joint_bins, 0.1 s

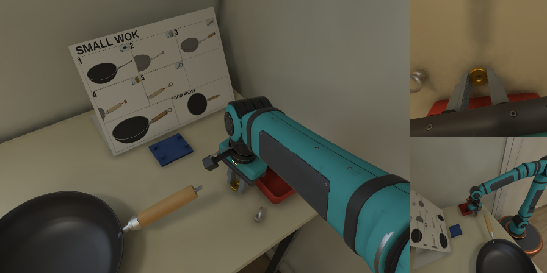R joints 5 -2 117 1 65 67, 598 -47 23, 0 1 -100, 95 30 0, 27. Camera 247 205 657, 61 -28 -74, -39 -92 3

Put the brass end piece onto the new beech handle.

133 126 126 144 134 114 1
